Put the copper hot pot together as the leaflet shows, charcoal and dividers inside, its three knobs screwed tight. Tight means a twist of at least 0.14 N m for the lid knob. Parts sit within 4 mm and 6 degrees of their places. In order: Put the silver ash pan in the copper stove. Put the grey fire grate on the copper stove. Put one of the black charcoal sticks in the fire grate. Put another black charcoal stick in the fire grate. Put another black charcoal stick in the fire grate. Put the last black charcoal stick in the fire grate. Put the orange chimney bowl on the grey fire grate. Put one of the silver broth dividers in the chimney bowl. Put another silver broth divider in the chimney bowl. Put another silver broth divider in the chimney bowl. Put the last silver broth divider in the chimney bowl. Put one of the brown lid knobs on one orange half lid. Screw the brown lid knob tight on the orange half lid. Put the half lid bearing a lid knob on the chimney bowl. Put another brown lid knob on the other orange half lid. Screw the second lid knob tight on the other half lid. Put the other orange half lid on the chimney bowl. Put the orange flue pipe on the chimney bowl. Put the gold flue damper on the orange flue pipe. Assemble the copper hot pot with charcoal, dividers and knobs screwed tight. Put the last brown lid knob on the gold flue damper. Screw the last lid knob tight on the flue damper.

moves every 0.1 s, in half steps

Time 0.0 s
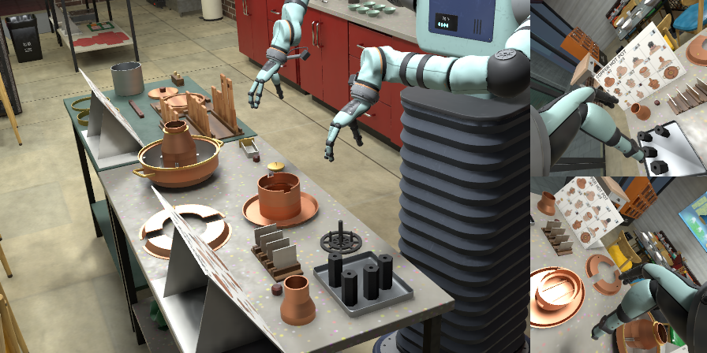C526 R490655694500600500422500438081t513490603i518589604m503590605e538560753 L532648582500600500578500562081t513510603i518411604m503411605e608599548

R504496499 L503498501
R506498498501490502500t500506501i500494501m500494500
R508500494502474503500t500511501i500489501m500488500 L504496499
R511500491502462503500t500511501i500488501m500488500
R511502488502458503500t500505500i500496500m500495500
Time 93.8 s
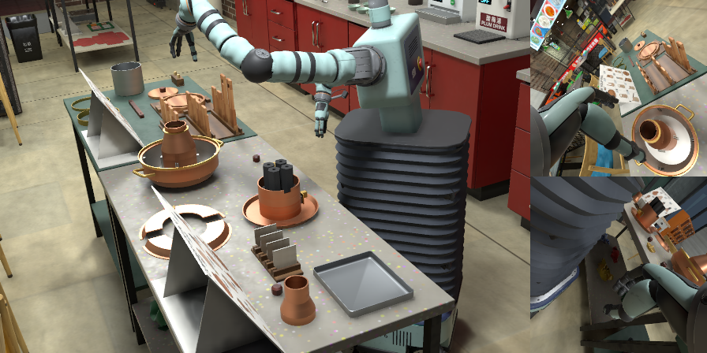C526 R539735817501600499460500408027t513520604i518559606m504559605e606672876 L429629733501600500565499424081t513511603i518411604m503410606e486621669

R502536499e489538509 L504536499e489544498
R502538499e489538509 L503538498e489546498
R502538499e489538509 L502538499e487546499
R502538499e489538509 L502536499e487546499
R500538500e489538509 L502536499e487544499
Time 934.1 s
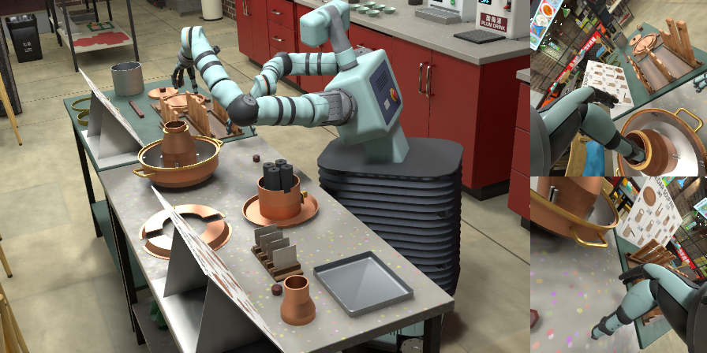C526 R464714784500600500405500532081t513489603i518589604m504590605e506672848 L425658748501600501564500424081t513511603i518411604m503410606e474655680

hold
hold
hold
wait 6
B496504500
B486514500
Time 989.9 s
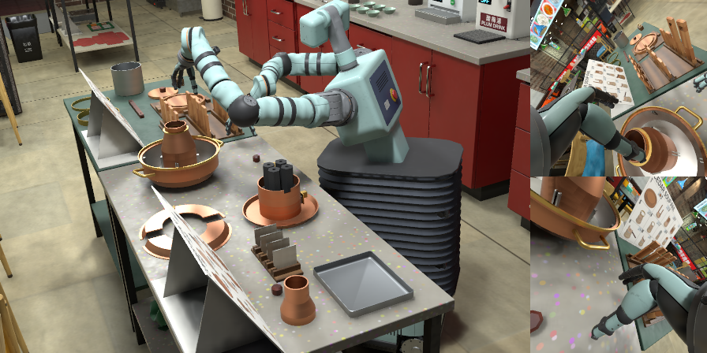C526 R463714782500600500405500532081t513489603i518589604m504590605e505672847 L425658747501600501565500424081t513511603i518411604m503410606e474655679

hold
hold
hold
hold
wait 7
B498502500
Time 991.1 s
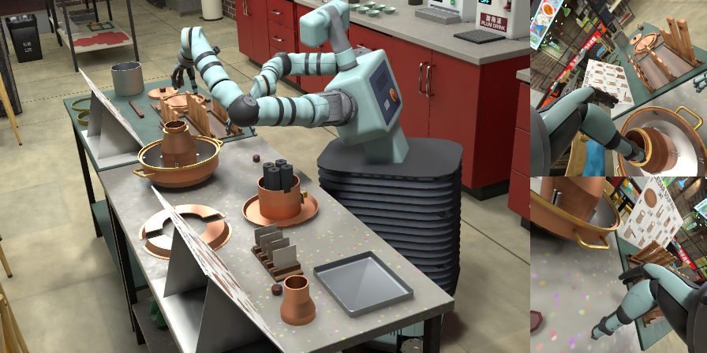C526 R463714782500600500405500532081t513489603i518589604m504590605e505672847 L425658747501600501565500424081t513511603i518411604m503410606e474655679

B489510499
B479520498
B475525498
B478523499
B486514499
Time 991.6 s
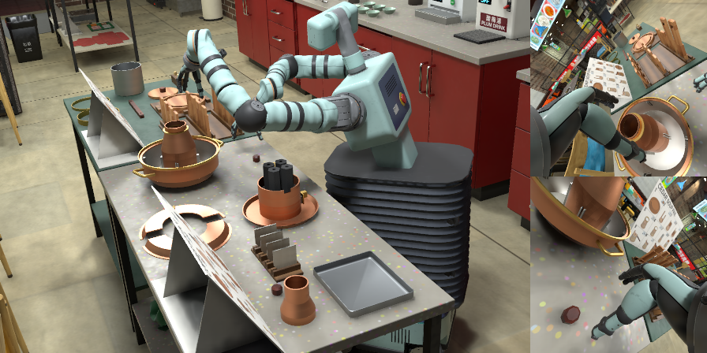C526 R469713771500600500405500532081t513489603i518589604m504590605e511672835 L430658735500600501565501424081t513511603i518411604m503410606e479655667

hold
hold
hold
hold
hold
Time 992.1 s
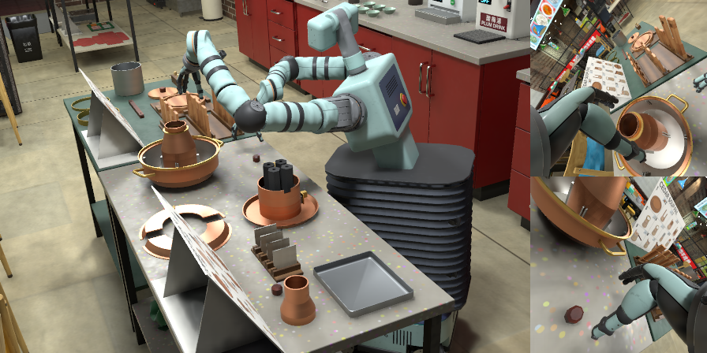C526 R469715770500600499405501532081t513489603i518589604m504590605e512672834 L430659735501600500564500423081t513511603i518411604m503410606e480655666

hold
hold
hold
hold
hold
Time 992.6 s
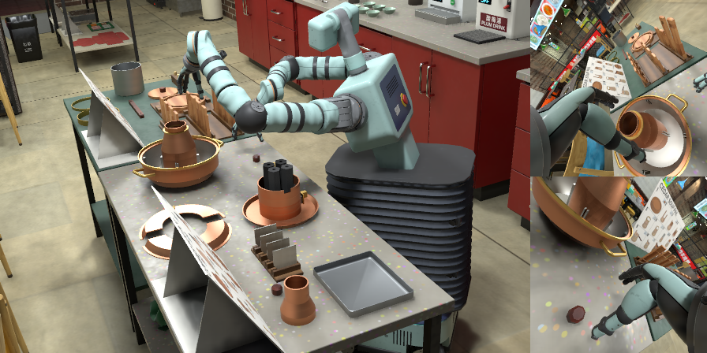C526 R469714769500600500405500532081t513489603i518589604m504590605e512672834 L430658734501600500564500424081t513511603i518411604m503410606e480655666

hold
hold
B501499500
B508491500
B518481501
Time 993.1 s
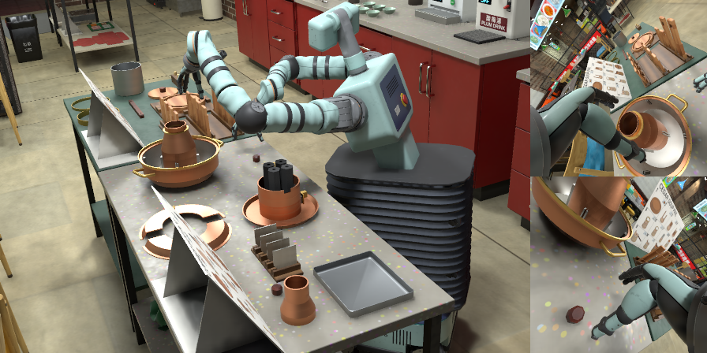C526 R469714770500600501405500532081t513489603i518589604m504590605e511672836 L430658734500600501564501424081t513511603i518411604m503410606e479655668

B524475502
B523477501
B515485500
hold
hold
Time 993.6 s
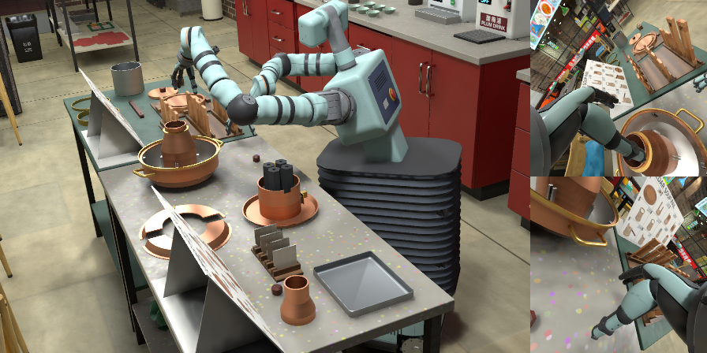C526 R463715784501600499405501532081t513489603i518589604m504590605e506672847 L424659749501600500565499424081t513511603i518411604m503410606e475655679

hold
hold
hold
hold
hold
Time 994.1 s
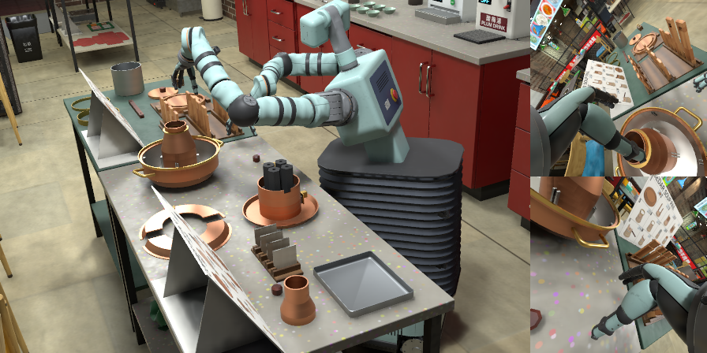C526 R464714783500600500405500532081t513489603i518589604m504590605e506672847 L425659748501600500565500424081t513511603i518411604m503410606e474655679

hold
hold
hold
hold
hold
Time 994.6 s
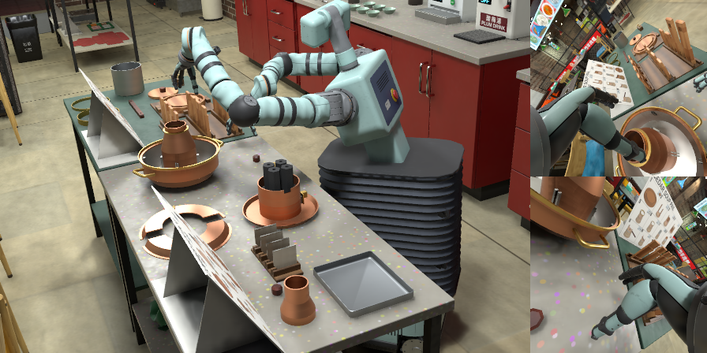C526 R464714783500600500405500532081t513489603i518589604m504590605e506672847 L425658747501600500565500424081t513511603i518411604m503410606e474655679

hold
hold
hold
hold
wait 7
B494506500
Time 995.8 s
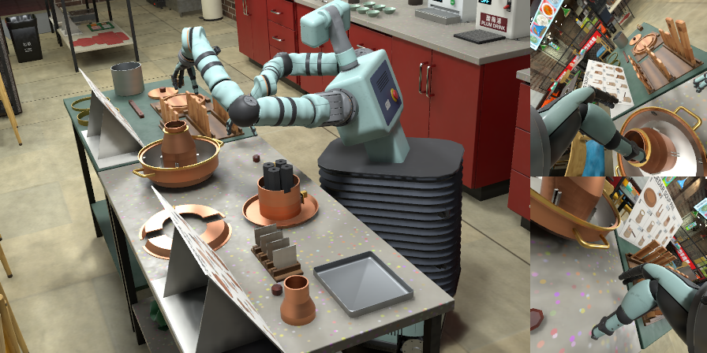C526 R464714782500600500405500532081t513489603i518589604m504590605e506672847 L425658747501600501565500424081t513511603i518411604m503410606e474655679

B484515500
B477522500
B477523500
B483516500
hold
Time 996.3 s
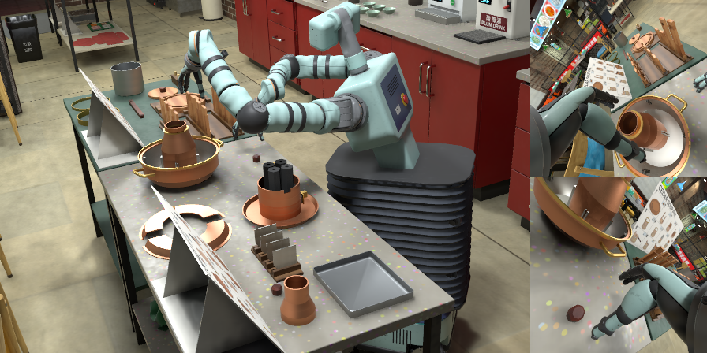C526 R470713769500600501405499532081t513489603i518589604m504590605e512672834 L431658733500600501565501424081t513511603i518411604m503410606e480655666

hold
hold
hold
hold
hold
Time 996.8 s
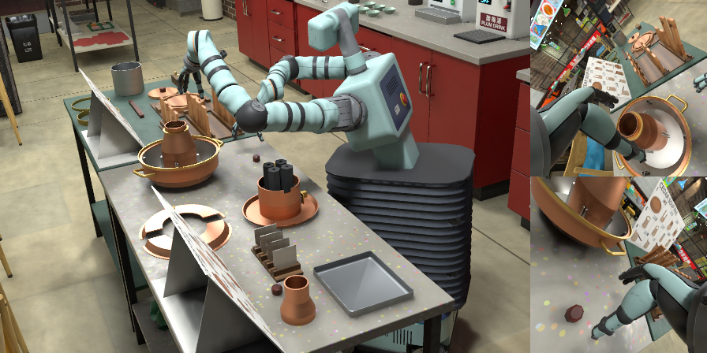C526 R469714770500600500405500532081t513489603i518589604m504590605e512672834 L431658735501600500565500424081t513511603i518411604m503410606e480655666

hold
hold
hold
hold
hold
